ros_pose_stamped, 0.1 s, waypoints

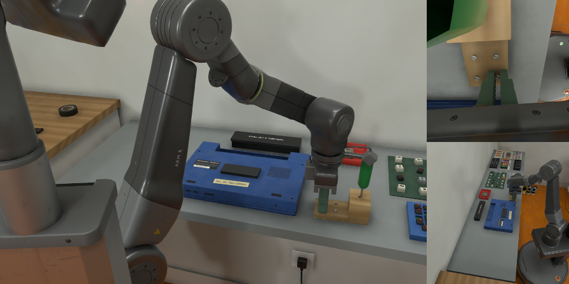R 275 -413 848, 0 0 -100, -97 25 0, 6. Base. Camera -486 -192 1438, 88 3 -47, 0 -100 -5
pose: {position: {x: 0.2754, y: -0.4130, z: 0.8479}, orientation: {x: -0.613, y: 0.790, z: 0.000, w: 0.001}}
gripper: {position: 0.0065}
base: {forward: 0.0000, left: 0.0000, turn_left: 0.000}

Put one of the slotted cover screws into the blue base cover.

pose: {position: {x: 0.2754, y: -0.4130, z: 0.8779}, orientation: {x: -0.612, y: 0.791, z: 0.000, w: 0.000}}
gripper: {position: 0.0035}
base: {forward: 0.0000, left: 0.0001, turn_left: 0.000}
